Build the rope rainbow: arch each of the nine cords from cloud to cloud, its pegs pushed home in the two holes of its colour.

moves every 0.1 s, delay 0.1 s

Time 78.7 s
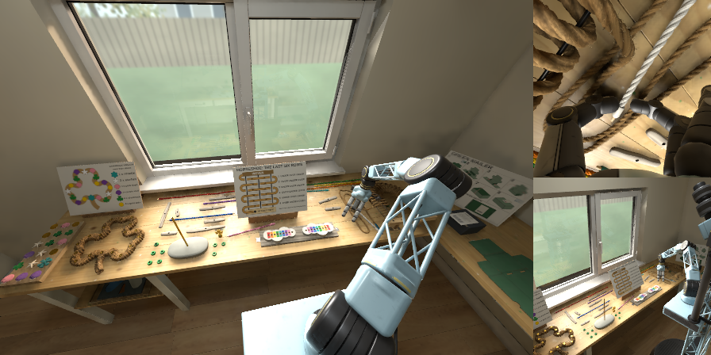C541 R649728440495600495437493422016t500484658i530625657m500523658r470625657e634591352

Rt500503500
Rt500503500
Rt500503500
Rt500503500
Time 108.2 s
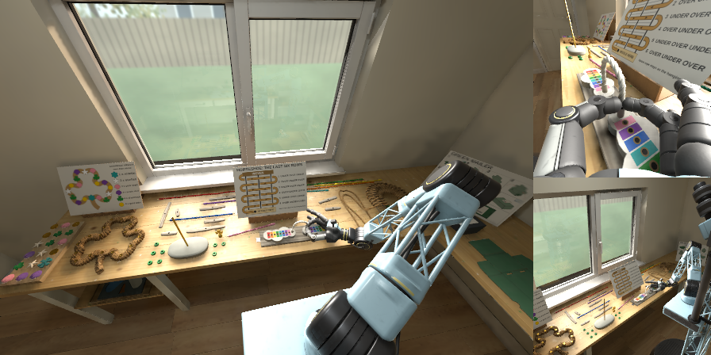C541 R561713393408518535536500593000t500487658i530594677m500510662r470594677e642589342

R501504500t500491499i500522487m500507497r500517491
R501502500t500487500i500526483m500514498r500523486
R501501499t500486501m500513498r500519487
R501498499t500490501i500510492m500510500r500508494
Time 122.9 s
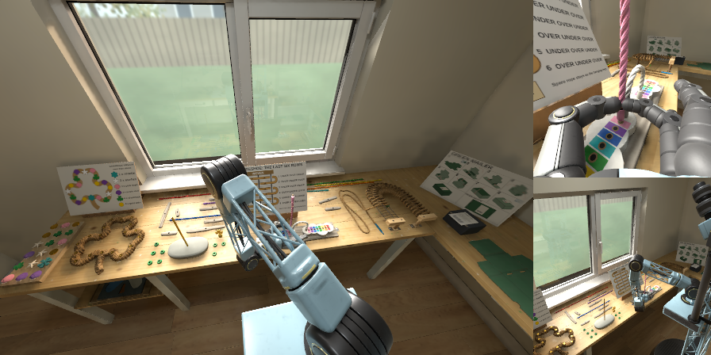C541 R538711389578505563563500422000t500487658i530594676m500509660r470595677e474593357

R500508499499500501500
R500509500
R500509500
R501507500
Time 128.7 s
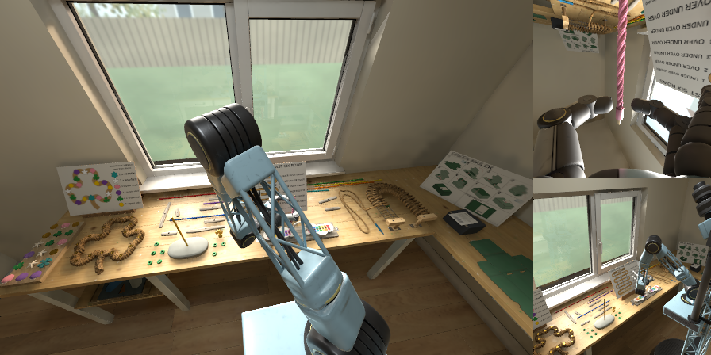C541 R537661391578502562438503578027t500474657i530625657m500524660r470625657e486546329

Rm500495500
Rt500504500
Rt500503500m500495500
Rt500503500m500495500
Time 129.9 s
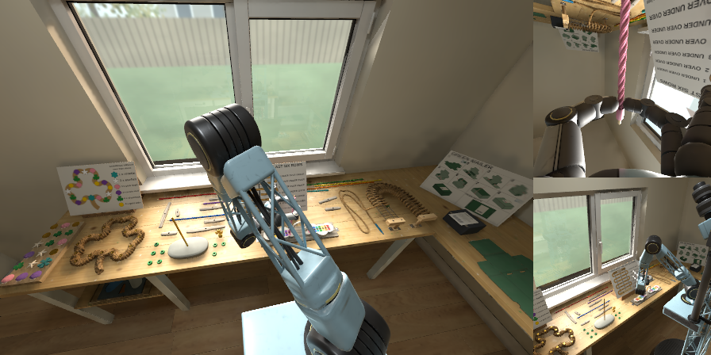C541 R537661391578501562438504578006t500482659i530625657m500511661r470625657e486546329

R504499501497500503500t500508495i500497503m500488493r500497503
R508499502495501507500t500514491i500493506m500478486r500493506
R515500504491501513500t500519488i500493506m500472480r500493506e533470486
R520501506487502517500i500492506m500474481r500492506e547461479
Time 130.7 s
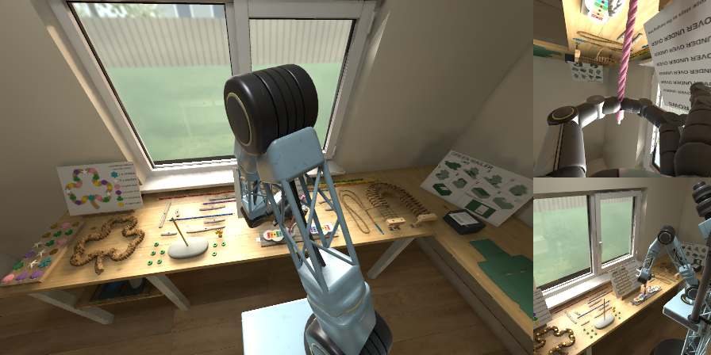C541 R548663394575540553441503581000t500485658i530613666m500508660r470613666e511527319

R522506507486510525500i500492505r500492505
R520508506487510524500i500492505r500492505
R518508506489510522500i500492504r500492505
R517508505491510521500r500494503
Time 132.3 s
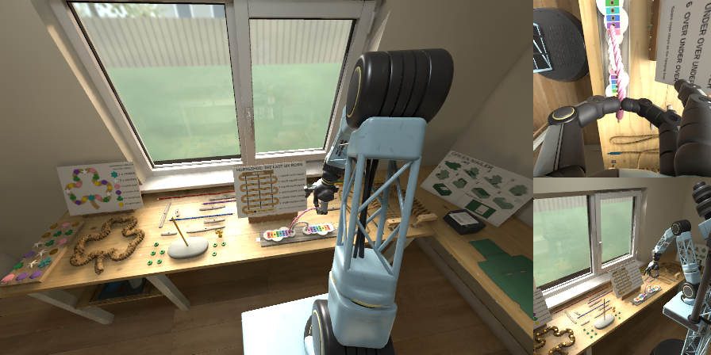C541 R571681399488599499495501600000t500485658i530594676m500508661r470594676e558524328

R504520498502513526500e532521525
R503520497503513528500t500518489e532525528
R501521496504513529500e533531533
R498522496506513530500e535537537
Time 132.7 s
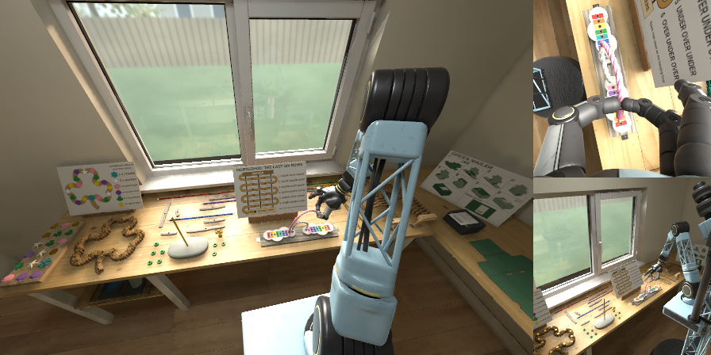C541 R573690399450586507515500599000t500485659i530594676m500508661r470594676e574536343

R496522496507512530500t500518488e544542534
R494521495508510529500e554546527
R492519494509508528500e558549522
R490517493509507527500
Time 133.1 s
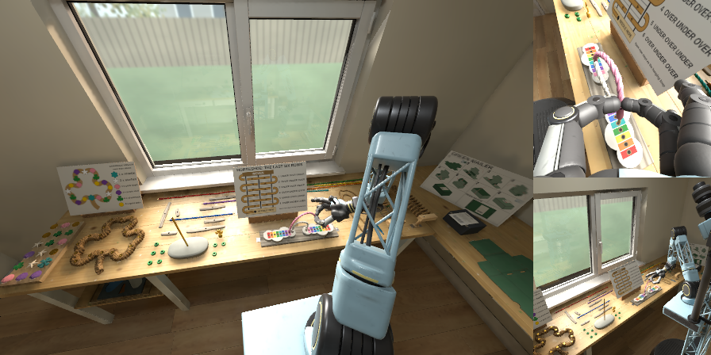C541 R571697398425562523529500596000t500485659i530594676m500508661r470594676e588548352

R488516493509505527500
R487515494509503526500
R488512495507502522500e545554507
R491508496505501516500e534541502
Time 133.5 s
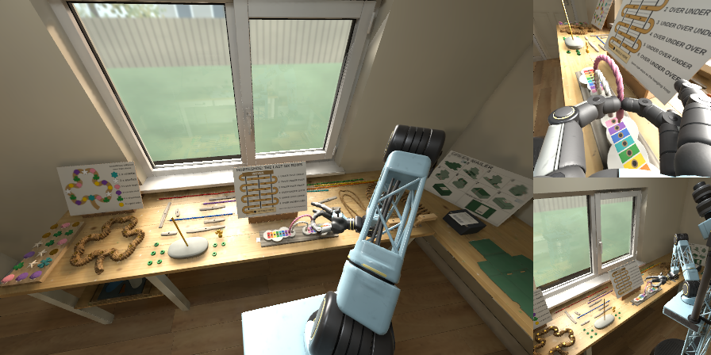C541 R566703396410528534535499593000t500486659i530594676m500508661r470594676e610571359

R494504496503500509500e520524500
R497502498
hold
hold
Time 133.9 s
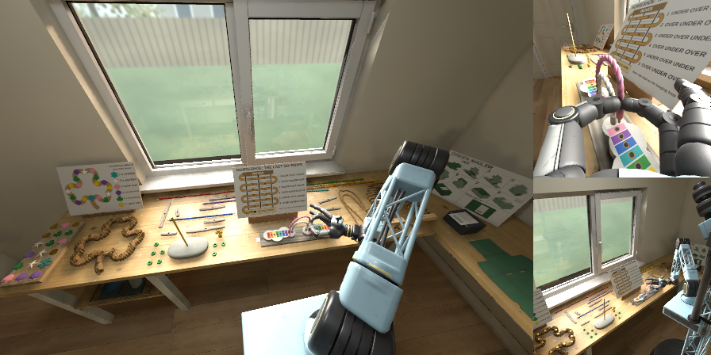C541 R564705395408513536536499593000t500486659i530594676m500508661r470594676e619582359

hold
hold
R498500500
hold
hold
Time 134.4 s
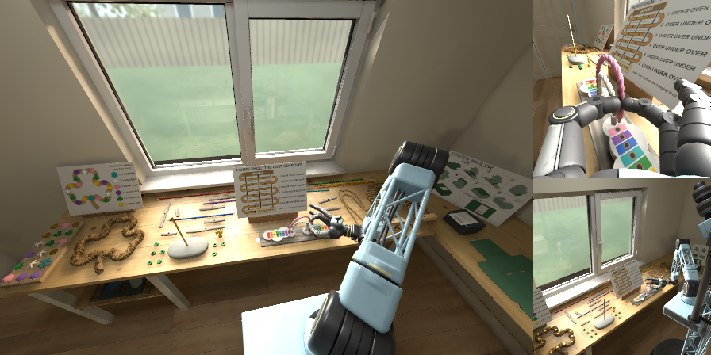C541 R564705395407512536536500593000t500486659i530594676m500508661r470594676e619582359

hold
R505502496
R510504493500501501500
R507505496
R500505500
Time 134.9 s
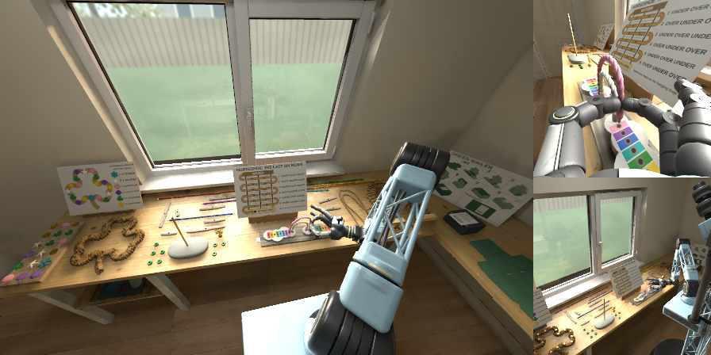C541 R566706393408512537537500593000t500486659i530594676m500508661r470594676e621584359

R496505502
R496505501
R497504501
R498503501
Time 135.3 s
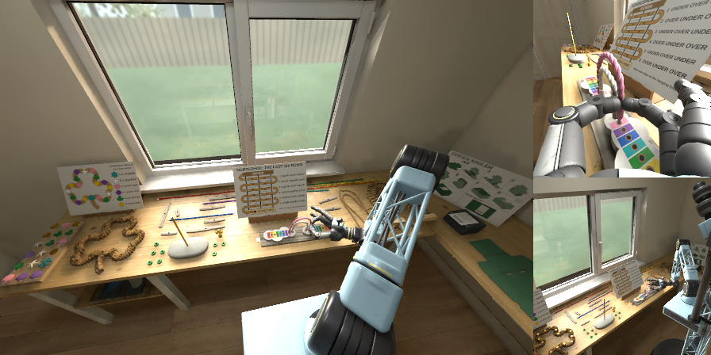C541 R565708394408512537537500593000t500486659i530594676m500508661r470594676e621585359

R499502501
R499502500
R499503500
R500504500
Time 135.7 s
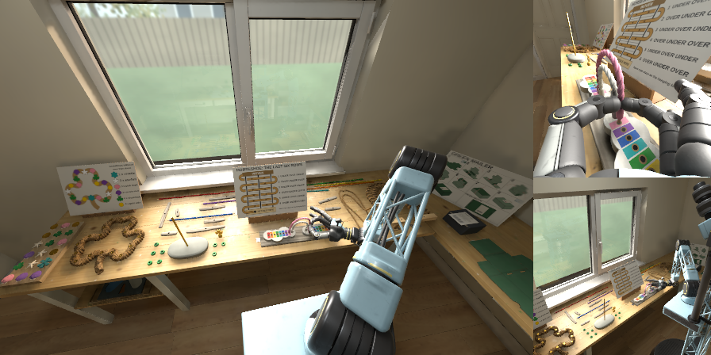C541 R565709394408512537537500593000t500486659i530594676m500508661r470594676e621586360

R501503500
Rt500517489m500475483
Rm500474482
Rt500518488m500473481
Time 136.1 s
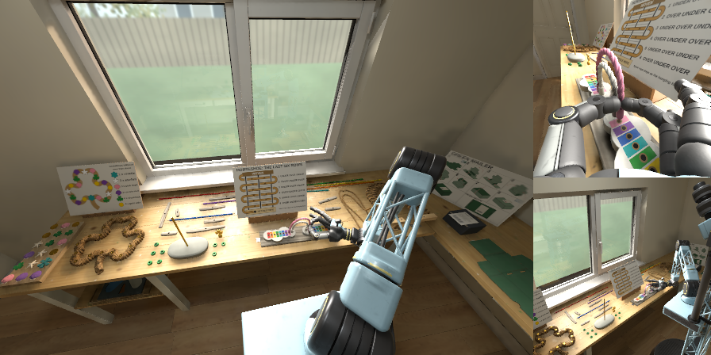C541 R565710394408512537537500593000t500486659i530594676m500508661r470594676e622587360

hold
R500501499499500499500
R500502499499500497500
R500503499499499496500
R500504499498499495500
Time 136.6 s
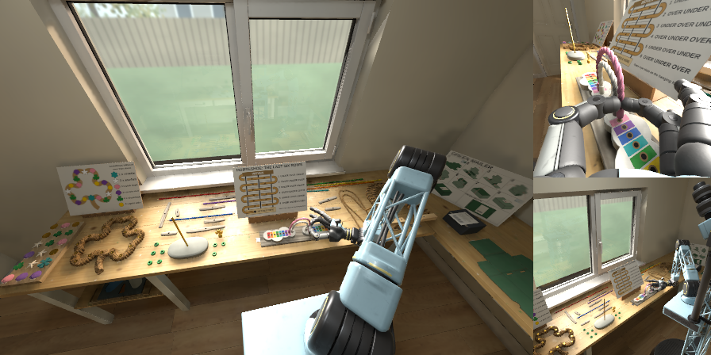C541 R565711394408514536537500593000t500486659i530594676m500508661r470594676e621586360

R500505499498500495500t500517489m500475483
R500506499499500496500i500501500r500501499
R500508500499500498500m500474482r500502499
R500509500t500518488m500474481
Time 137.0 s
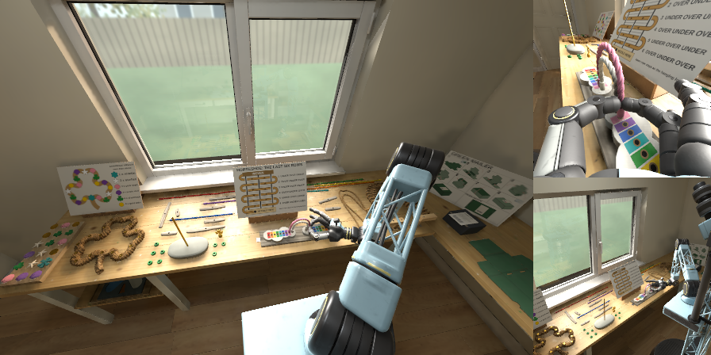C541 R565712394409520536536499593000t500485659i530595676m500508661r470594676e619584361

R501509500m500473481r500501500
R500507500r500499500
Ri500499500
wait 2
Rt500516489i500503499m500477483r500503499
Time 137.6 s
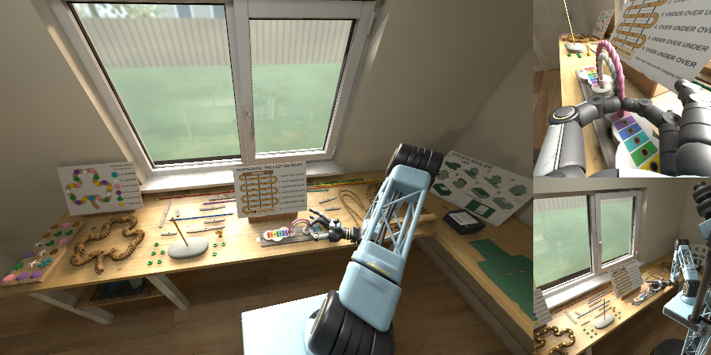C541 R565713394409520536536500593000t500486659i530594676m500508661r470595676e619585361

R500505500t500505494i500514493m500491492r500512494
R500504500t500493499i500519489m500509498r500522488
R500502499t500488499i500521487m500516499r500521487
R500501499t500488500i500518487m500516500r500516489
R500498499t500491500i500512490m500511501r500511491
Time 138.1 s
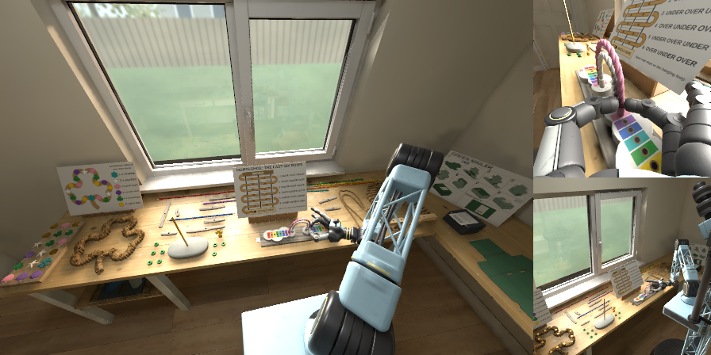C541 R565714393409521536536500593011t500481658i530612667m500515659r470613666e619584361

R503496499t500497500i500507494m500504501e498497500
R506495497m500499500e498495499
R507490492m500499500
R507482487
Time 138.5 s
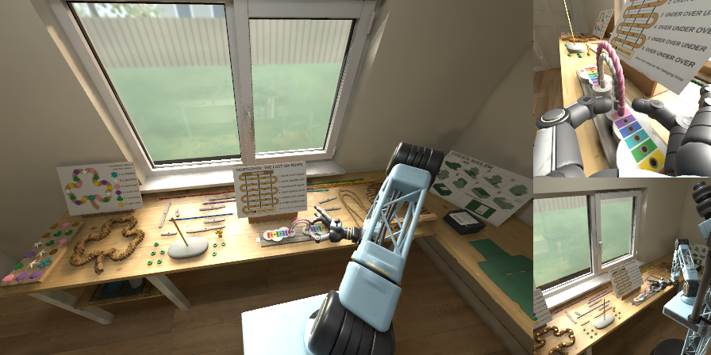C541 R566712392409521536536500593028t500473658i530625657m500525660r470624658e619582360

R504471480500498500500
R498462474500496499500
R490454473500490498500
R482449474500482496500e464448485
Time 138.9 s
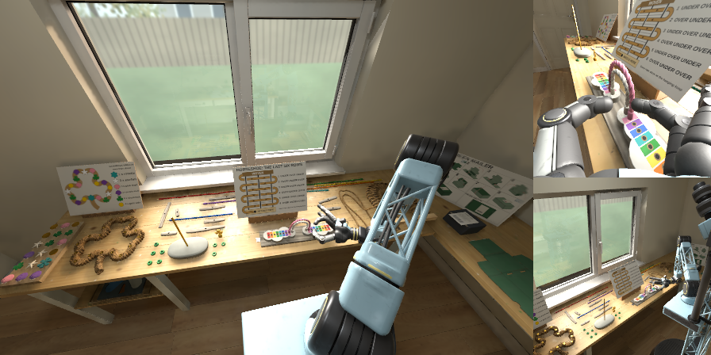C541 R567699383408522533533500594028t500473658i530625657m500524660r470624657e615566352

R474448479500473494500e449447488
R468449484500466492500
R463452489501461490500e450456482
R459456493502458489500e465462477
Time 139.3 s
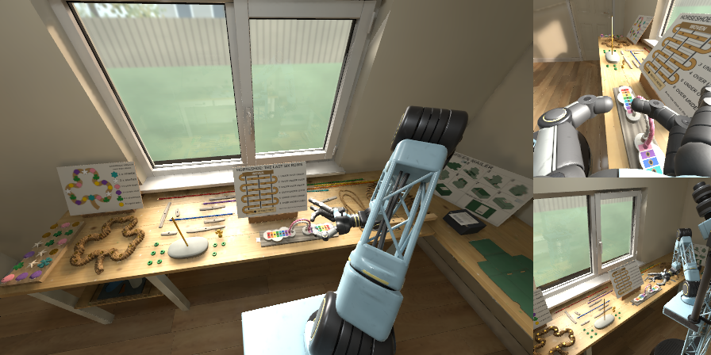C541 R558680374405530501501498600027t500474658i530625657m500524660r470624657e598549348

R457462498505459488500e465471482
R455468503507460489500
R451472506508461490500
R450476508510461490500
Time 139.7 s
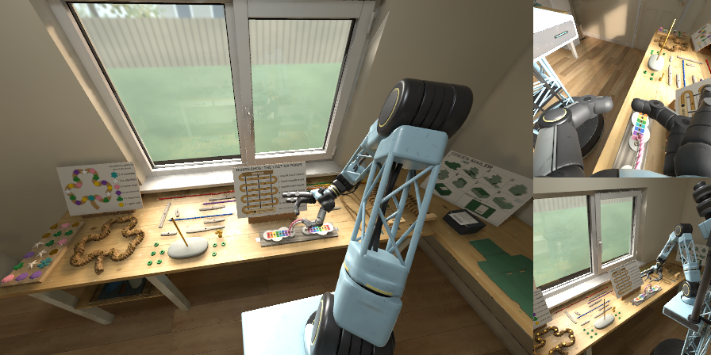C541 R538662372430549448439496579027t500474658i530625657m500524660r470624657e575534340

R448481510512461491500
R445485513513460493500
R442490516515460495500
R441495519516460497500
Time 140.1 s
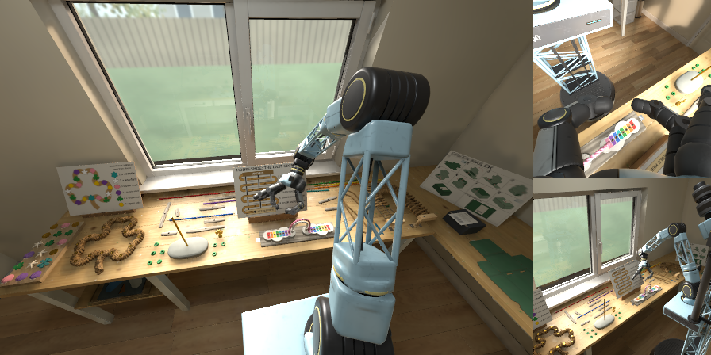C541 R520656375468565431408496538027t500474658i530625657m500524660r470624657e560532340

R439499520517459500500
R438505524517459502500
R439509526517460505500
R442514527515462507500
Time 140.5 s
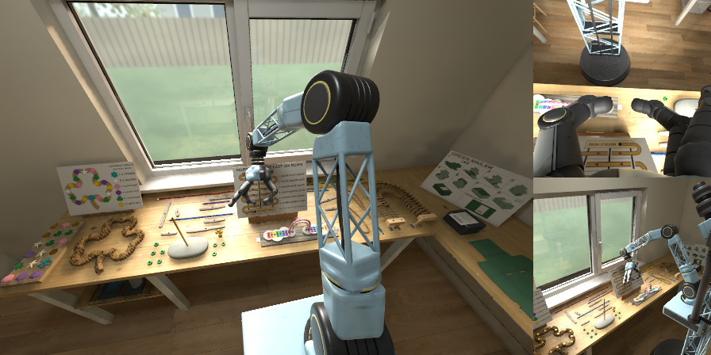C541 R495655384509581442403495478027t500474658i530625657m500524660r470624657e541535344

R445517528514463508500
R447521530512464510500e477519516
R447524532510465511500
R450527534508467511500
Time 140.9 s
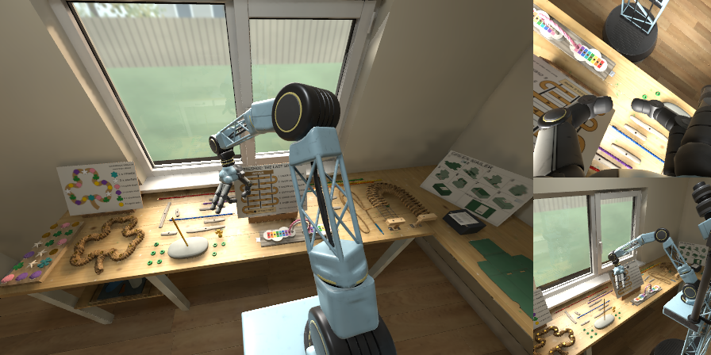C541 R468663399524592471435493424027t500474658i530625657m500524660r470624657e525545352

R451530534507468512500
R453532534505468512500
R456534535504469512500
R456536536502470511500
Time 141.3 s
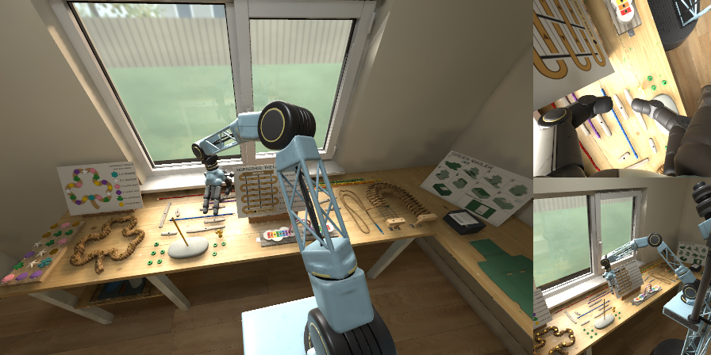C541 R449674411520597487473493404027t500474658i530625657m500524660r470624657e519555359

R458537536501471510500
R461538536500473509500
R464539535500475509500
R467539533500478508500
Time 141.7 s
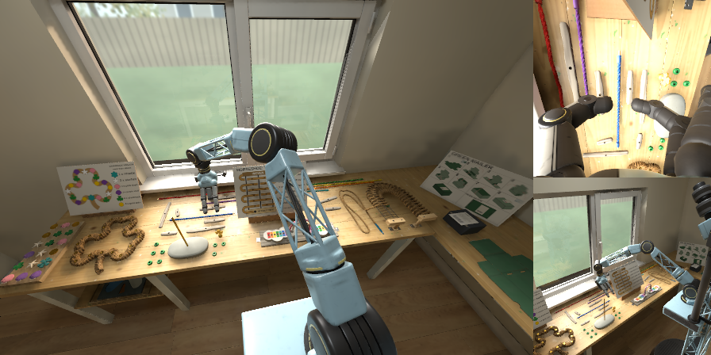C541 R430689426511599493516491402027t500474658i530625657m500524660r470624657e510575370

R470538532500481506500
R472537529500486504500
R476537527500491503500
R480535524500494503500
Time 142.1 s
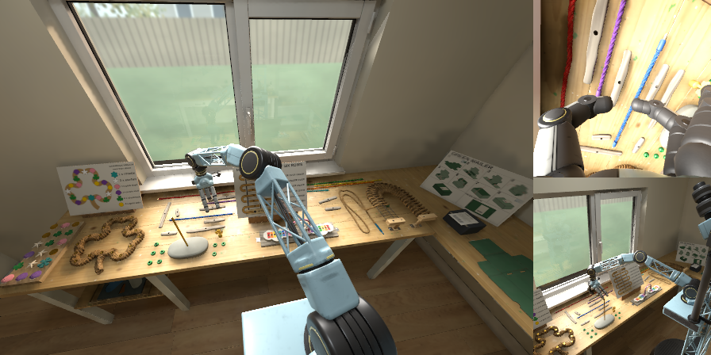C541 R416704439505600493544492411027t500474658i530625657m500524660r470624657e500599376

R485530520
R490523515
R495516510
R498510505
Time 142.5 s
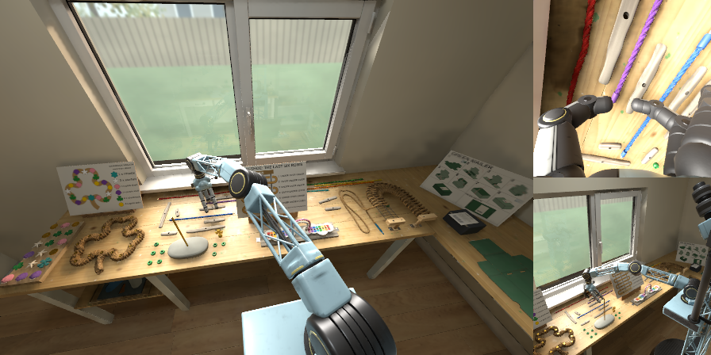C541 R409716447503600493549492413027t500474658i530625657m500524660r470624657e488621375

hold
hold
R501500501
hold
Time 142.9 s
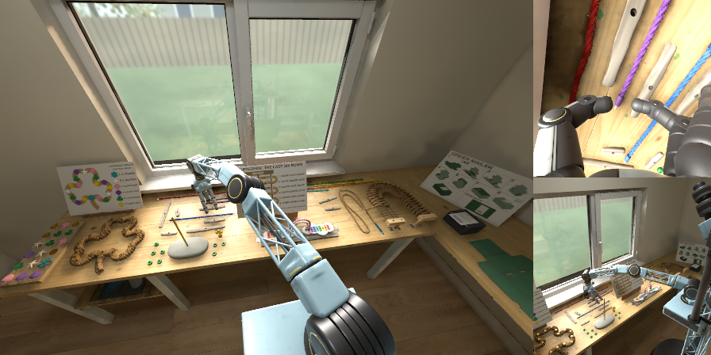C541 R408719449503600493549493413027t500474658i530625657m500524660r470624657e487624374

hold
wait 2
R501499500
R501499501
hold
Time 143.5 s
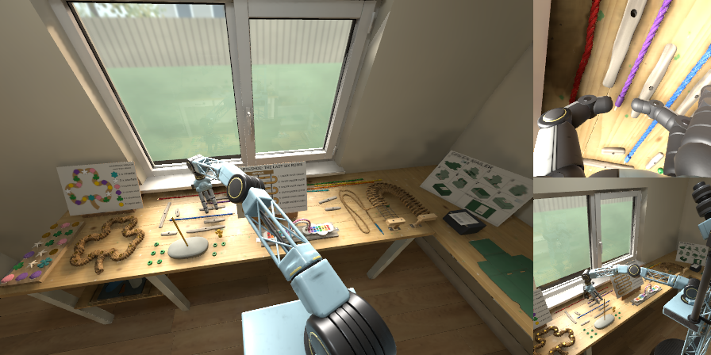C541 R408719449503600494549493413027t500474658i530625657m500524660r470624657e487624374

hold
hold
R501503498500499499500t500501500m500499500
R502508497499497498500t500500499
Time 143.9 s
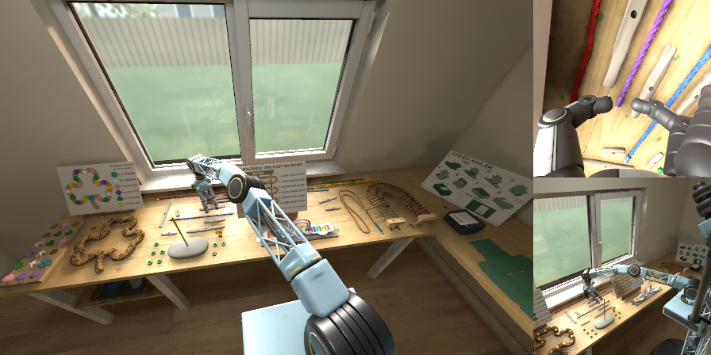C541 R408719449503600494549493413027t500474658i530625657m500524660r470624657e487625374

R501513496497496498500t500503499i500498502m500495498r500498502
R501516496497496498500t500501500i500501500m500499500r500501500
R501517496498497499500t500501500i500499500m500498499r500500501
R501514498t500504498i500496503m500493497r500496503
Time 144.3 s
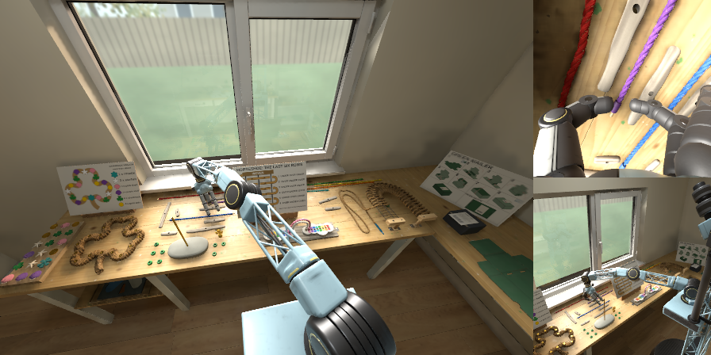C541 R409725447507599490554488416023t500475657i530625657m500522659r470624657e483633372

R501510500500499500500t500499500i500500499m500500501r500500499
R500506500t500502499i500502498m500496499r500499501
R500503500t500500501i500503497m500503502r500503497
Rt500500502
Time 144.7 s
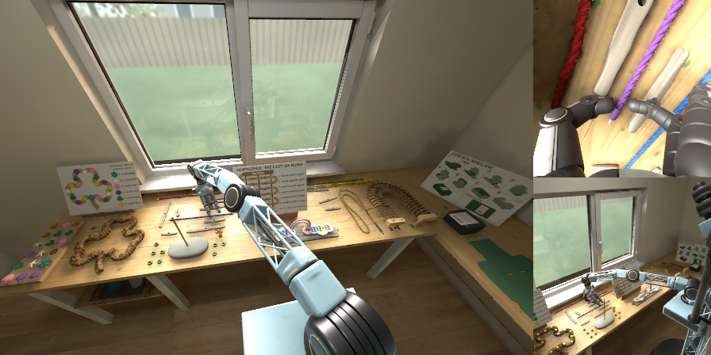C541 R409728447507599490554488417019t500476656i530618662m500519659r470623658e483635372

hold
Rm500502501
Rt500501502i500509492m500499501r500501500
Rt500504501m500496500
Rt500504501m500495500
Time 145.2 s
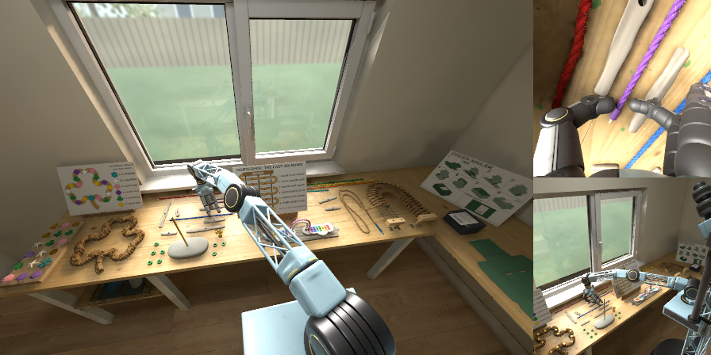C541 R409728447507599491554488417020t500477657i530616664m500521660r470625656e482635372

Rt500504501m500495500
Rt500503500m500495500
Rt500503501m500495500
Rt500503500m500495500
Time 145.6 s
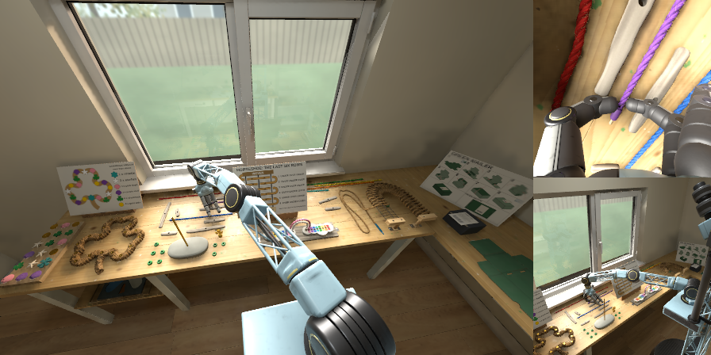C541 R409728447507599491554488417010t500482657i530620661m500515660r470625657e482635372

Rt500503500m500495500
Rt500504500m500494499
Rt500504500m500494499
Rt500500499m500498499
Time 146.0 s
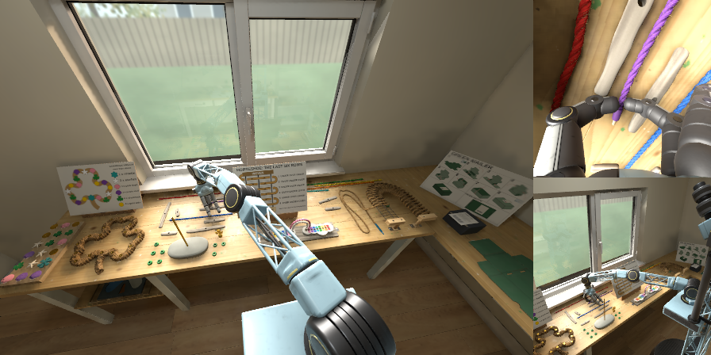C541 R409728447507599490554488417006t500484658i530620661m500513661r470625657e482635372

Rt500506496i500503498m500488493r500498502
Rt500512492i500499501m500479486r500494505
Rt500517490i500495504m500473481r500491508
Ri500491507m500475482r500491507
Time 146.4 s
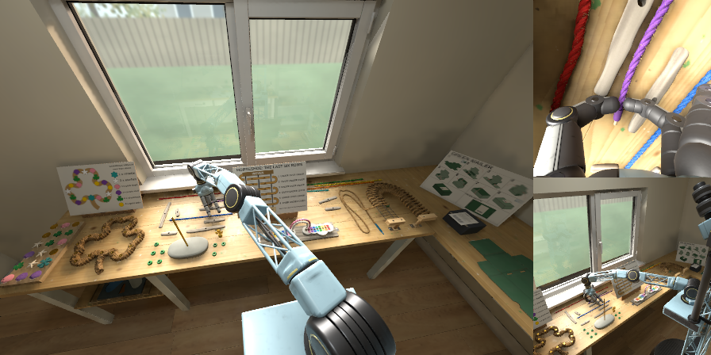C541 R409728447507599490554488417003t500484657i530621660m500511660r470623659e482635372

R500499500i500491506m500476483r500492506
R500496500i500492506r500492506
R500489500t500515491i500492505r500492505
R500481500i500492505r500492505
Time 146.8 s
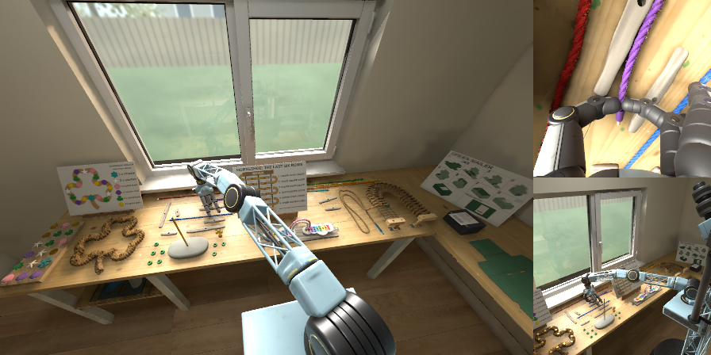C541 R409728447507599490554488417000t500486657i530611668m500509659r470613667e483635372

R500474500i500496503m500475484
R500472500i500496502m500475483r500494504
R500476500r500494503
R501483500t500516490i500502499m500475482
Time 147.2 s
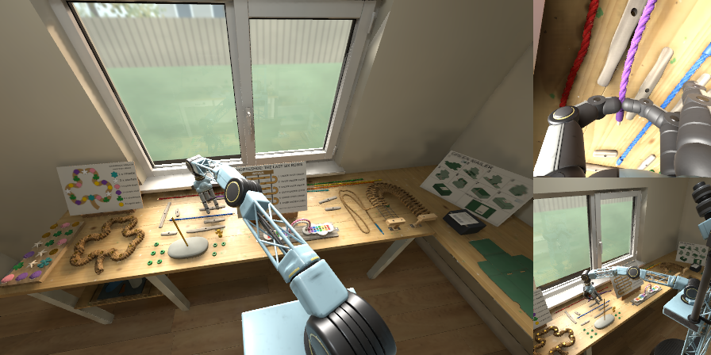C541 R409718447507599490554488417000t500487657i530606671m500509660r470605672e484627373

R501491500r500498501
Rr500497501
Rr500497501
hold
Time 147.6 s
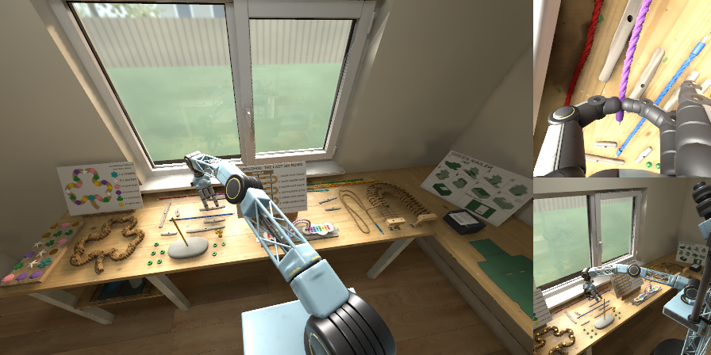C541 R409713447507599490554488417000t500487657i530605672m500509660r470600674e485624373

Rr500497501
hold
hold
hold
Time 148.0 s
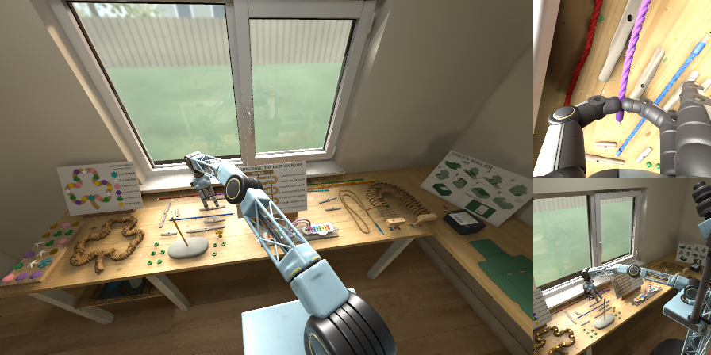C541 R409713447507599490554488417000t500487657i530606672m500509660r470595676e485624373

R500500500
hold
hold
hold
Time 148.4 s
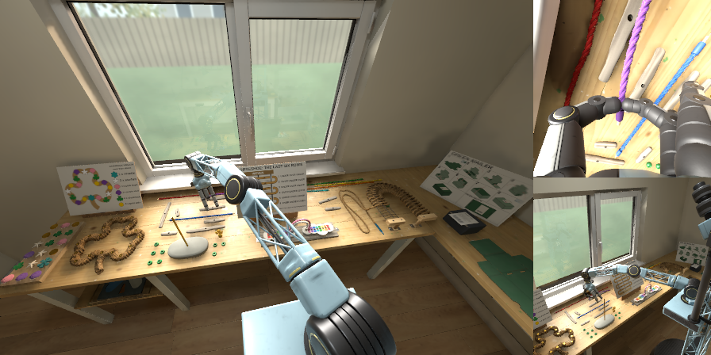C541 R409713447507599490554488417000t500487657i530606671m500509660r470595676e485624373

hold
hold
hold
hold
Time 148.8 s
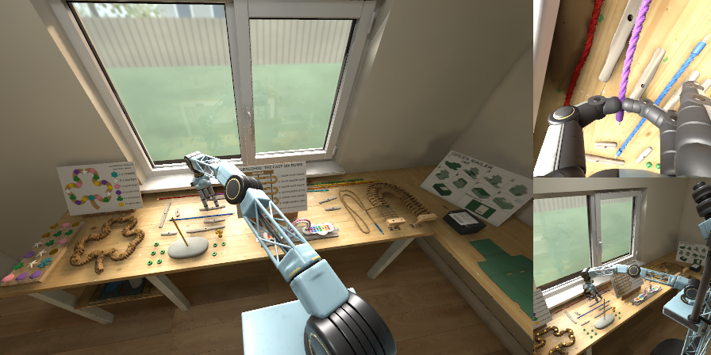C541 R409713447507599490554488417000t500487657i530606671m500509660r470595676e485624373

hold
hold
hold
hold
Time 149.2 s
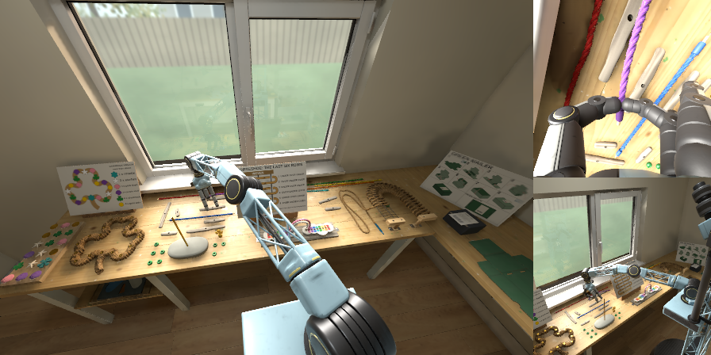C541 R409713447507599490554488417000t500487657i530606671m500509660r470595676e485624373

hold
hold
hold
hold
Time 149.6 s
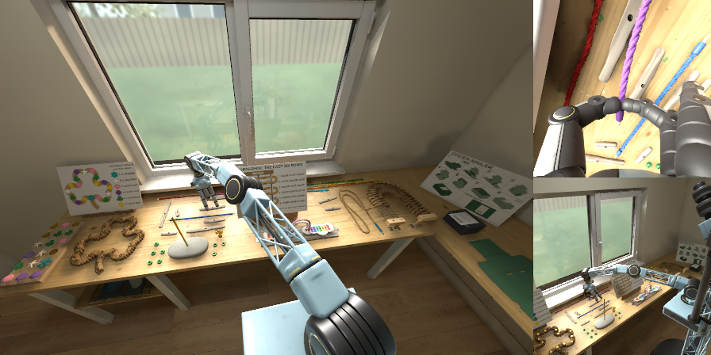C541 R409713447507599490554488417000t500487657i530606671m500509660r470595676e485624373

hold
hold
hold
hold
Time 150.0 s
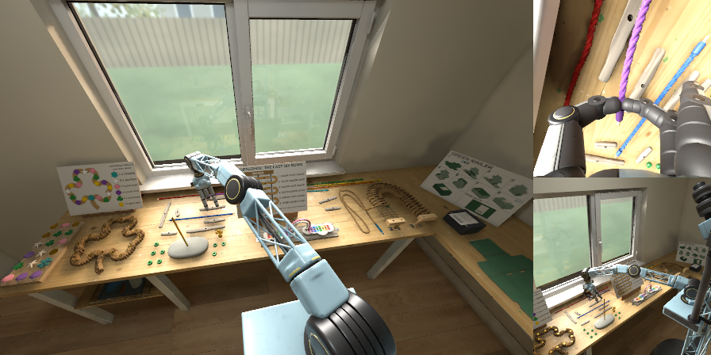C541 R409713447507599490554488417000t500487657i530606671m500509660r470595676e485624373

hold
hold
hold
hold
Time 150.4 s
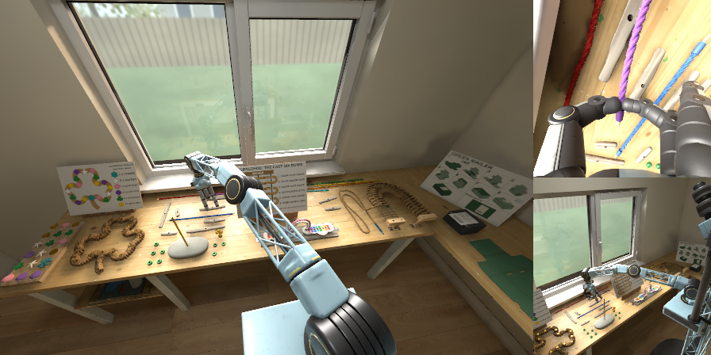C541 R409713447507599490554488417000t500487657i530606671m500509660r470595676e485624373

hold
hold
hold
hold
